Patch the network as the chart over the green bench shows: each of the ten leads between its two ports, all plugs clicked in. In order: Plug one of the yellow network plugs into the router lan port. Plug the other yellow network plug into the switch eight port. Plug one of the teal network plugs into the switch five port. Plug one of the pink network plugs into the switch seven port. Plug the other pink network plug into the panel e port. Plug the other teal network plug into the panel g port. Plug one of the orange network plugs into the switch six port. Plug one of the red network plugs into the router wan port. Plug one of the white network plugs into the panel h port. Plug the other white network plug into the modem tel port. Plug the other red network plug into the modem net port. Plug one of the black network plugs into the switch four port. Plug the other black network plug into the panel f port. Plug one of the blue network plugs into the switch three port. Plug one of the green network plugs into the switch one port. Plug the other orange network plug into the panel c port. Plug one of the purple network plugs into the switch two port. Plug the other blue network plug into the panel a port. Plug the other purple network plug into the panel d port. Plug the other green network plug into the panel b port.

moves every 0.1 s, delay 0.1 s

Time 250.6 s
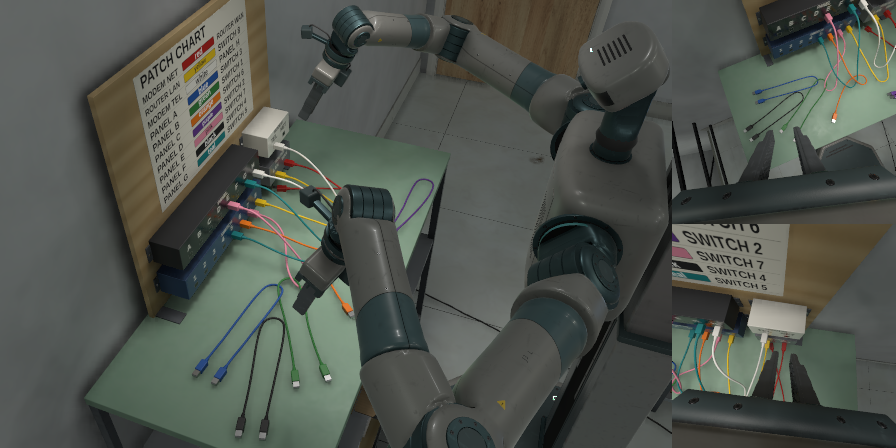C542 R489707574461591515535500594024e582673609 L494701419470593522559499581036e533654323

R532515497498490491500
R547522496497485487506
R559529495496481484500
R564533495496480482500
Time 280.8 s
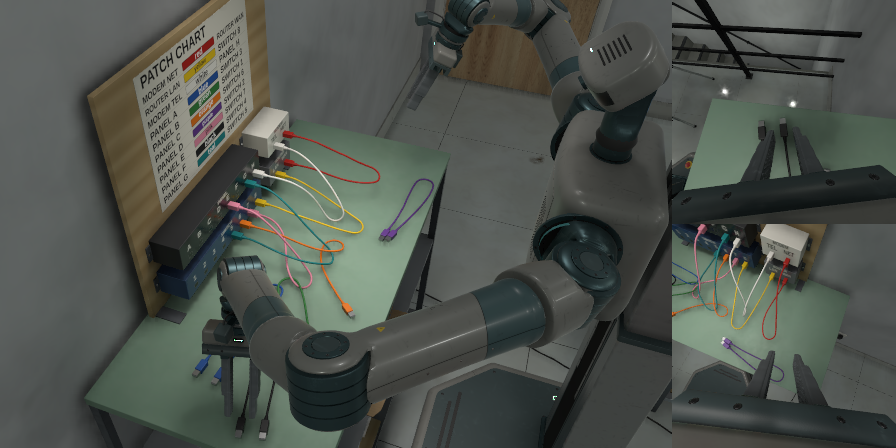C542 R554701578463593503510500599034e642667625 L463758398497591458400500508033e503667356

L501510495
hold
hold
hold
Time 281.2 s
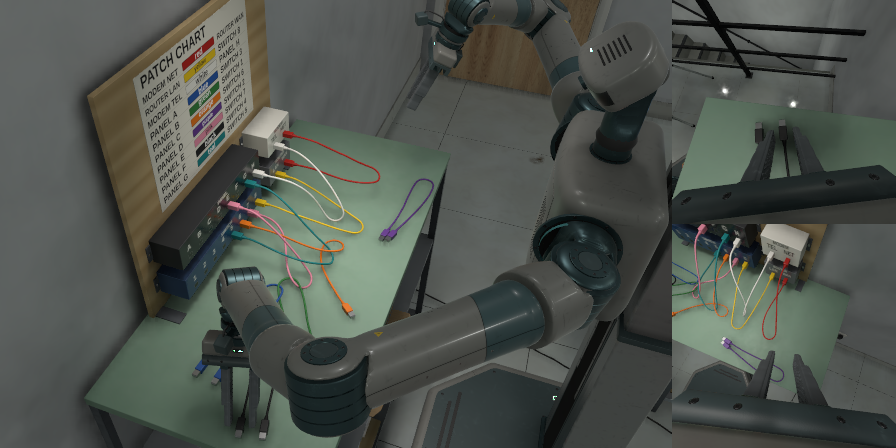C542 R554701578463593503510500599034e642667625 L463762397497591458400500508033e503668355

L500499500500500500467
hold
hold
hold
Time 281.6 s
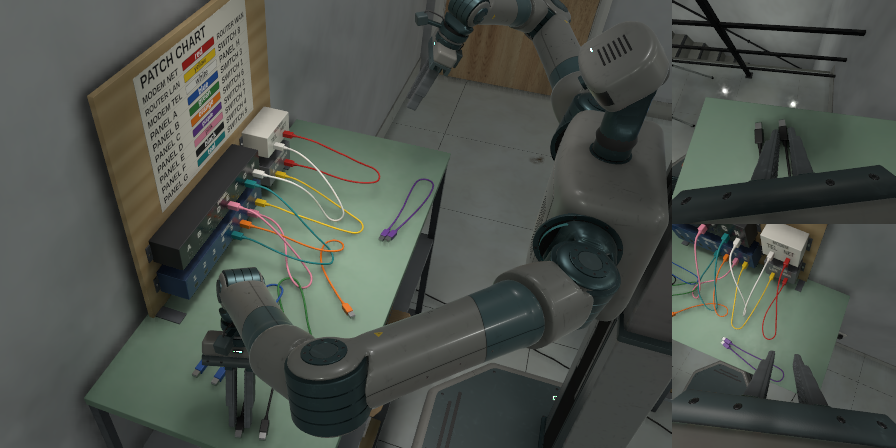C542 R554701578463593503510500599034e642667625 L463762397497591458400500508014e503668356

hold
hold
L501495501
L502489504
L502479511500503501500
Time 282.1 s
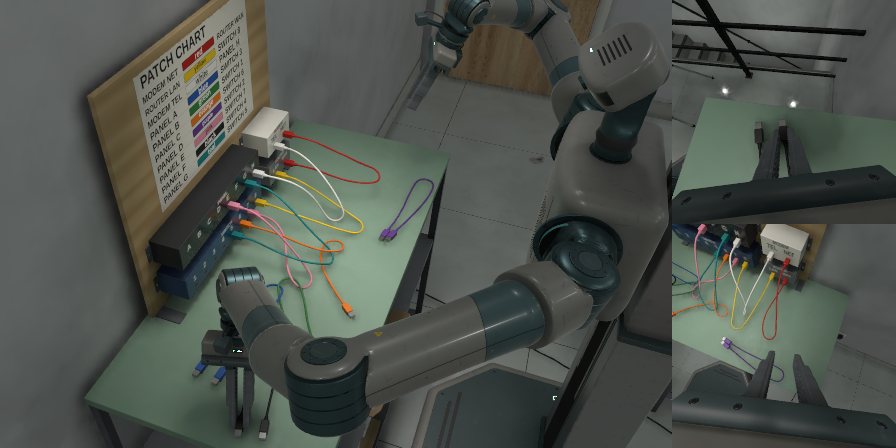C542 R554701578463593503510500599034e642667625 L463761397497591458400500508014e503668356

L502470518500506500500e497483509
L501464529500515500500e495480514
L501462539500524500500e494477518
L501465549500532500500e493477521
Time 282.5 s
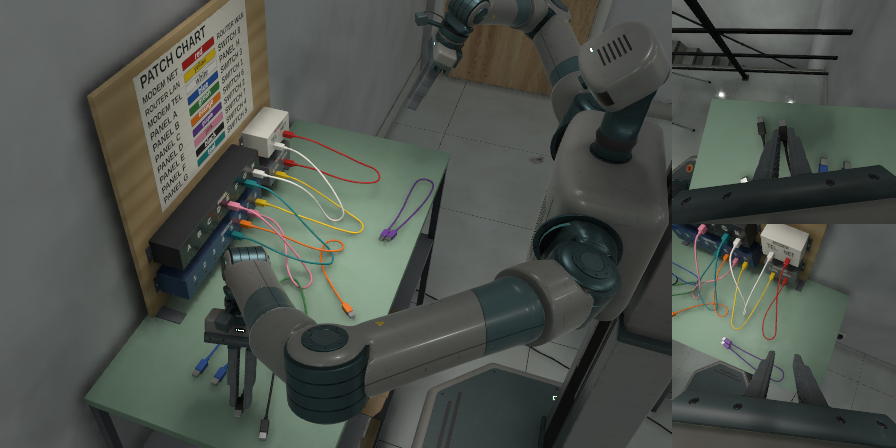C542 R554701578463593503510500599034e642667625 L463751405490591459402500522014e502662359

L501468556500537500500
L502472560500539499500
L502473563501540499500
L501474563501540499500
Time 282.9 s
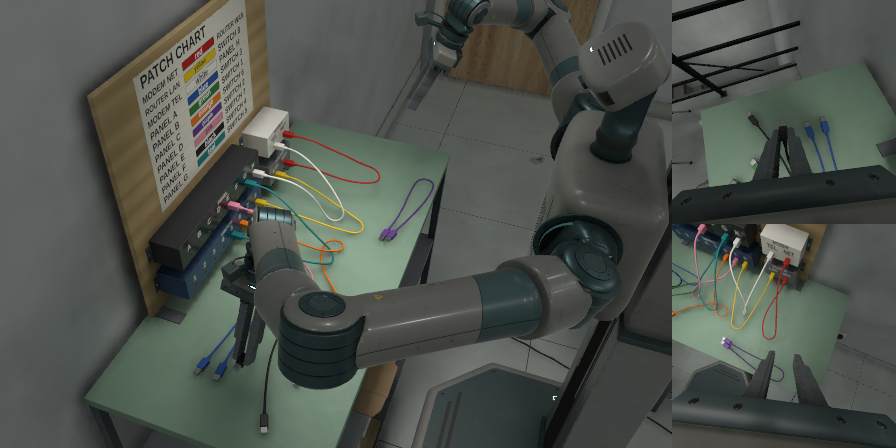C542 R554701578463593503510500599034e642667625 L464741424475591466420500560014e500655367

L501474563501541500500
L501475563501541500500e495484525
L502475563501541500500e496484525
L501475563501541500500
